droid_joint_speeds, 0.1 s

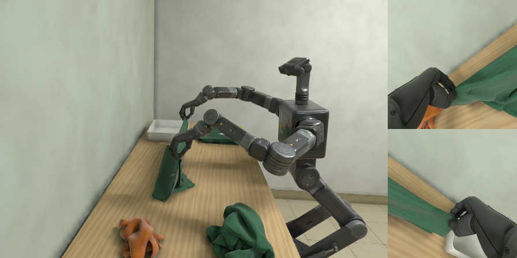R joints 107 56 -96 92 -115 57 -135, 626 -303 204, 18 0 -98, 98 0 18, 1, tips 16 45 121, 21 61 125, 4 61 124, -12 57 122, -28 58 109. L joints 84 56 -63 96 56 -71 39, 610 305 203, 18 1 -98, -98 0 -18, 1, tips 15 -44 121, 18 -59 125, 4 -60 125, -13 -56 122, -28 -56 109. Torso joints 241. Base. Camera 515 1469 678, 3 -96 -29, -100 -5 5

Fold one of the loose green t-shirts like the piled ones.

[-0.15, 0.22, -0.05, 0.38, -0.27, -0.07, 0.27, 1.00, 0.000, 0.000, 0.000, 0.000, 0.000, 0.000, 0.000, 0.000, 0.000, 0.000, 0.000, 0.000, 0.000, 0.000, 0.000, -0.25, 0.22, -0.02, 0.38, -0.15, 0.11, 0.25, 1.00, 0.000, 0.000, 0.000, 0.000, 0.000, 0.000, 0.000, 0.000, 0.000, 0.000, 0.000, 0.000, 0.000, 0.000, 0.000, 0.000, 0.000, 0.000, 0.00]
